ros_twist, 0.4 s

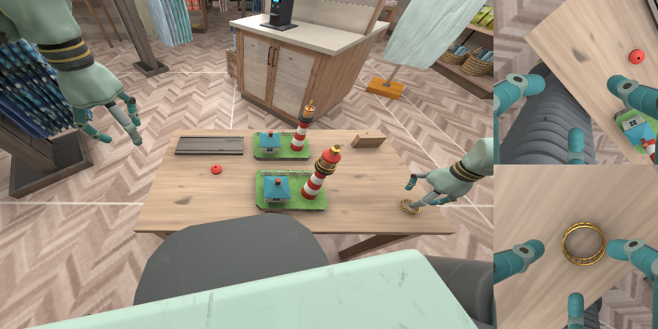R 259 -661 806, 0 0 -100, -100 3 0, 68, tips 0 -42 147, 36 21 147, -36 21 146. L 444 220 1079, 0 1 -100, 96 -27 0, 68, tips 0 42 147, 37 -21 147, -37 -21 147. Base. Camera 98 -15 1340, 61 -10 -79, -17 -99 0

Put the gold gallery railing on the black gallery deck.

right_twist: {linear: {x: -0.006, y: -0.004, z: -0.020}, angular: {x: 0.00, y: 0.00, z: 0.00}}
right_gripper: {position: 0.068}
right_thumb: {thumb_x: 0.000, thumb_y: 0.000, thumb_z: 0.000}
right_index: {index_x: 0.000, index_y: 0.000, index_z: 0.000}
right_middle: {middle_x: 0.000, middle_y: 0.000, middle_z: 0.000}
left_twist: {linear: {x: 0.000, y: 0.000, z: 0.000}, angular: {x: 0.00, y: 0.00, z: 0.00}}
left_gripper: {position: 0.068}
left_thumb: {thumb_x: 0.000, thumb_y: 0.000, thumb_z: 0.000}
left_index: {index_x: 0.000, index_y: 0.000, index_z: 0.000}
left_middle: {middle_x: 0.000, middle_y: 0.000, middle_z: 0.000}
cmd_vel: {linear: {x: 0.000, y: 0.000}, angular: {z: 0.000}}
